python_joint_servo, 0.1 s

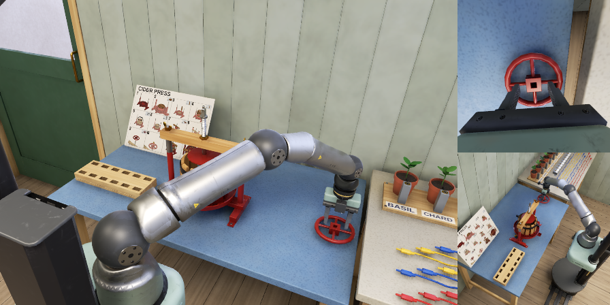R joints 34 68 -4 53 4 59 -39, 609 -399 45, 0 0 -100, 5 -100 0, 58. Torso joints 504. Base. Camera -347 -399 832, 79 34 -51, 40 -92 2
arm.servo_j([0.586, 1.191, -0.061, 0.919, 0.066, 1.034, -0.688])
arm.gripper.move(0.058)
torso.move(0.504)
base.move(0.000, 0.000, 0.000)

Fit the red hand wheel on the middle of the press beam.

arm.servo_j([0.587, 1.210, -0.060, 0.917, 0.066, 1.017, -0.689])
